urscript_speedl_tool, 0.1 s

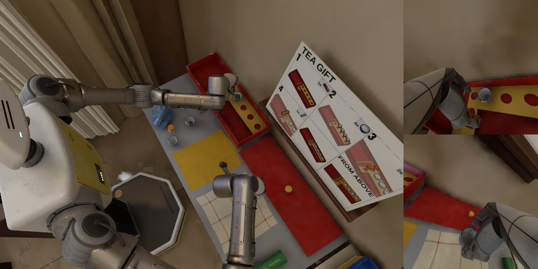R 136 1036 203, 0 100 0, 99 0 16, 27, tips 13 19 134, 17 76 135, 7 49 68, -11 46 60. L 75 1044 663, 0 100 0, -43 1 -90, 38, tips 13 -14 134, 16 -88 135, 7 -47 80, -11 -44 71. Base. Camera 1169, -6 92 39, 100 6 0

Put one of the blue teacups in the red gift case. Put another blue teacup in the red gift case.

speedl(in_tool([0.000, 0.000, 0.000, 0.00, 0.00, 0.00]), a=5) # right
rq_move(225) # right
set_thumb([0.000, 0.000, 0.000]) # right
set_index([0.000, 0.000, 0.000]) # right
set_middle([0.000, 0.000, 0.000]) # right
set_ring([0.000, 0.000, 0.000]) # right
speedl(in_tool([-0.095, 0.133, 0.004, 0.00, 0.00, 0.35]), a=5) # left
rq_move(162) # left
set_thumb([0.000, 0.000, 0.000]) # left
set_index([0.000, 0.000, 0.000]) # left
set_middle([0.000, 0.000, 0.000]) # left
set_ring([0.000, 0.000, 0.000]) # left
set_base([0.000, 0.000, 0.00])
